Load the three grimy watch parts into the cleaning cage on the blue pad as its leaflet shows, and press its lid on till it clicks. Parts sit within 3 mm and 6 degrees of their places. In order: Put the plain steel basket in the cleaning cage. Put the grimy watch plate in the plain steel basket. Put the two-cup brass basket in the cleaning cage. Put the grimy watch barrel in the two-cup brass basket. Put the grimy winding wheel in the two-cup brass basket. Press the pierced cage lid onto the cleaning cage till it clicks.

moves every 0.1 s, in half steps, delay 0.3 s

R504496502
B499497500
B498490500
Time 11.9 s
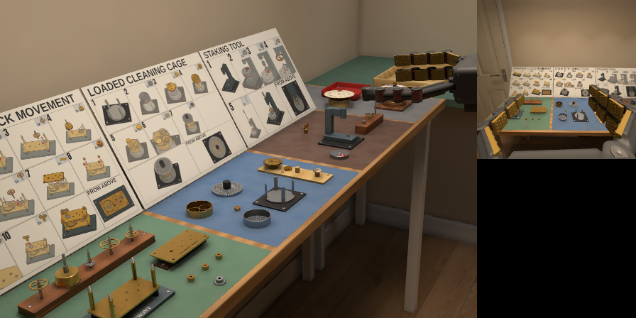C521 R555553471417512554554495584132e656459472

R503498503 B495480500
B492469500
R507496507 B490459500
B489452500
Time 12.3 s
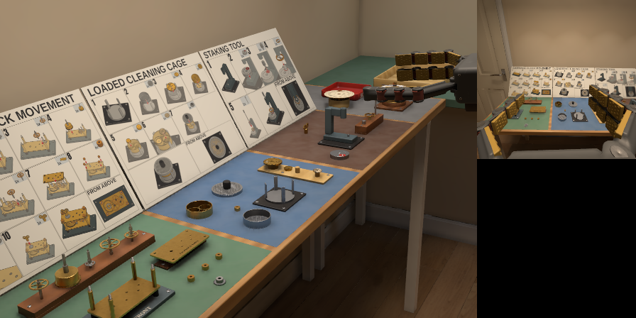C521 R556553472417512554554494584132e657459473

B487446500
B486442500
B485440501
B486441501
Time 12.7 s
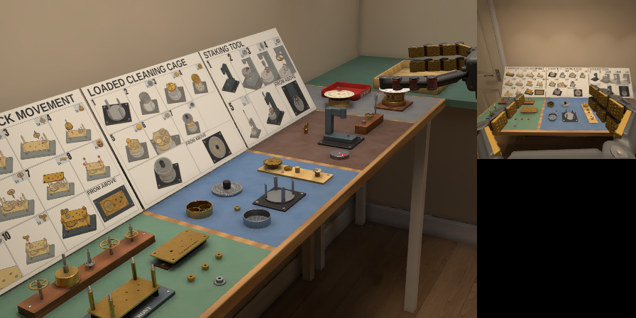C521 R566553488417512554554495584132e666459487

B486443500
B487448500
B489455500
B491463500
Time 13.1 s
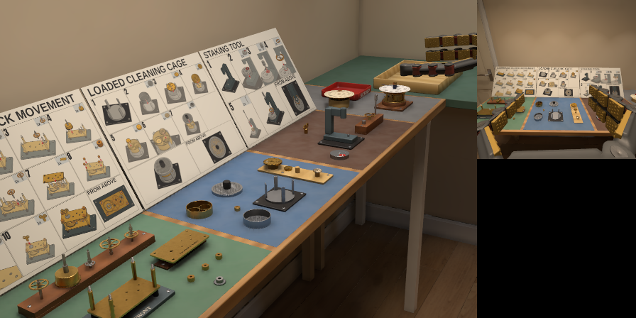C521 R579553508416512554553495584132e678459506

B493472500
B496483500
hold
hold
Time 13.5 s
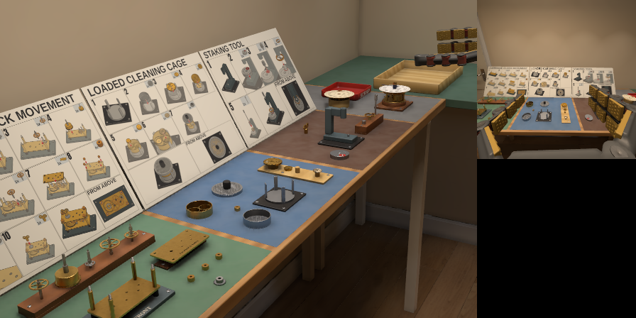C521 R589553523416512554553495584132e689459522

hold
hold
hold
hold
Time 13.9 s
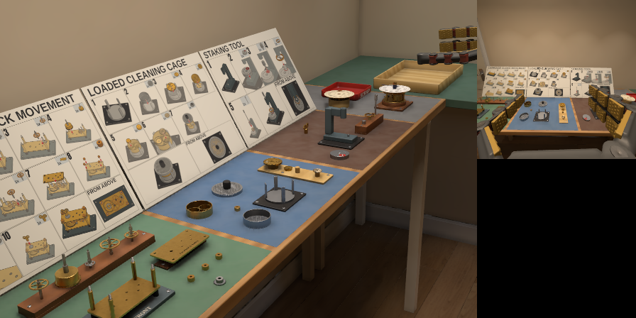C521 R590553525416512554553495584132e691459526

hold
hold
R483512499496500496460
R462530497493498490460
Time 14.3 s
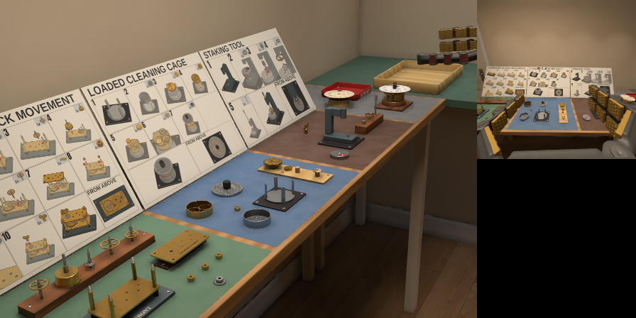C521 R590553525416512554553495584132e691459526

R436550496489498483460
R420562492487498480500
R411570492484496477500
R408572491483496475460
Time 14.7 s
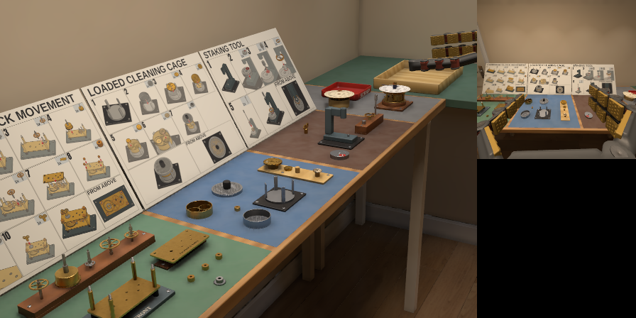C521 R585557524417517553553495585132e689459524

R410570493483496475460
R411570492481496476461
R411572492483494475500
R410572490483494475500
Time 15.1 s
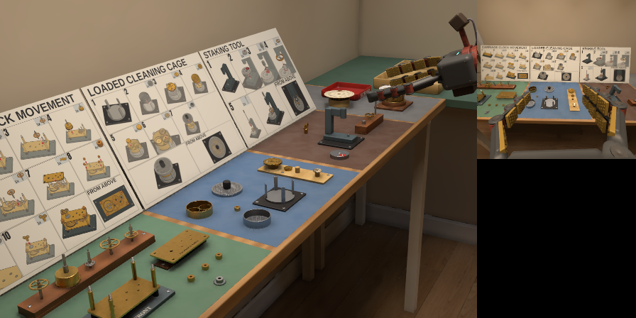C521 R567572522421535550551495586108e675461516

R410570490483496475500
R410570490481496476500
R410572490481496476500
R411572492484496477500
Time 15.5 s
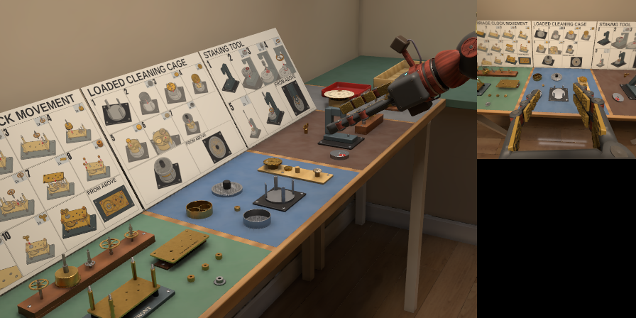C521 R548587520427553543549497587073e658464512

R411572492487496482500
R413572490491496490500
R417572492493498493500
R424566491495498494500
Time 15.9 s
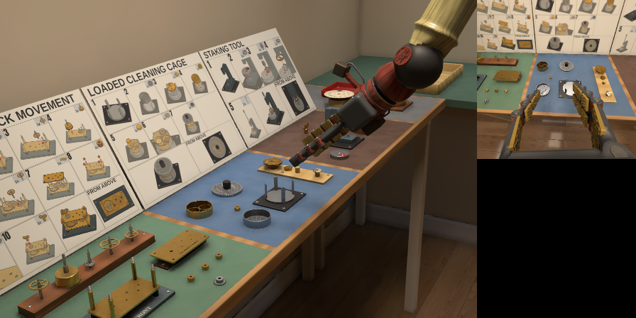C521 R529601518437569535547498588073e638470510

R442550493
R465532497
R483514499499498501500
R492504500
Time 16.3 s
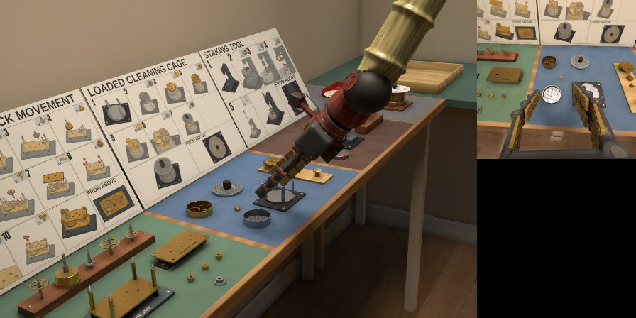C521 R512616516441574531546499589073e619481509

hold
R500498500500500500500
hold
hold
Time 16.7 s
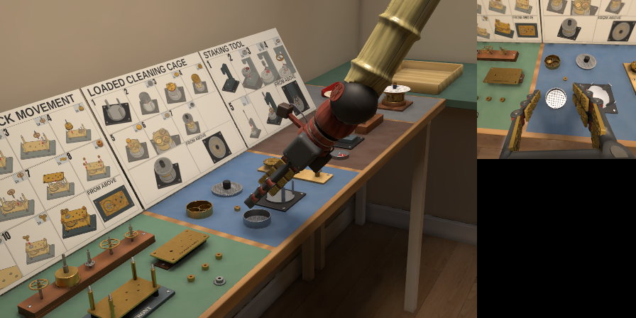C521 R508619515440574531546500589073e614486508

hold
hold
R504496502
R506494503
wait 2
R504496502
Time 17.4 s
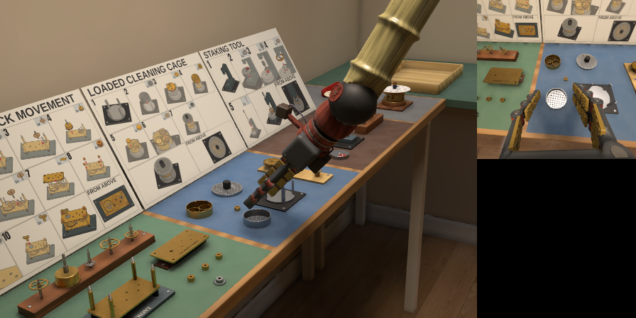C521 R508620515441574531546500589073e614487508

hold
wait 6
R499510501
R496524501
R494534503
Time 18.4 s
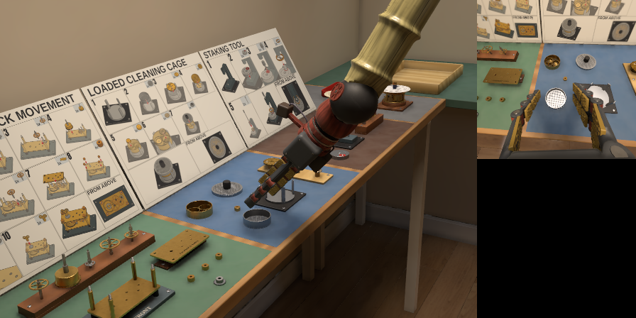C521 R508619515441574531546500589073e614486508

R496532501
R500526500
R503518500
R503510500
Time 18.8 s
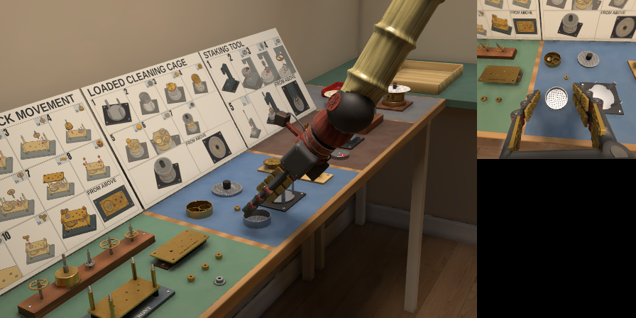C521 R507625515441574531546500589073e612490508

R504506502499500499500
hold
hold
hold
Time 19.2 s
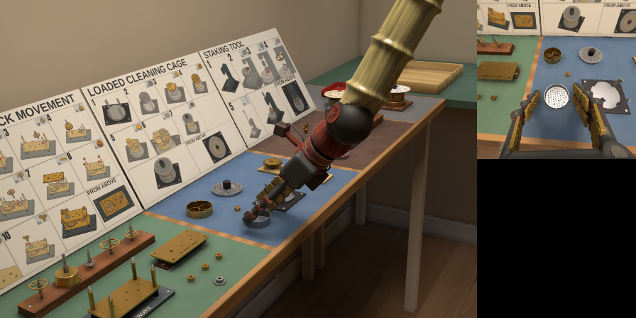C521 R507629515441574531546500589073e610493508

R501496501501500501475
hold
R503498500
R504498502
hold
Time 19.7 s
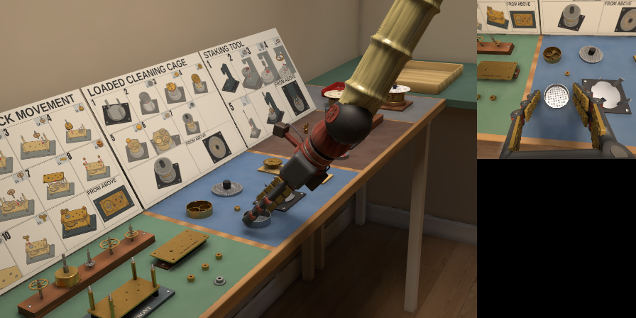C521 R507629515441575531546500589073e610494508

hold
hold
hold
hold
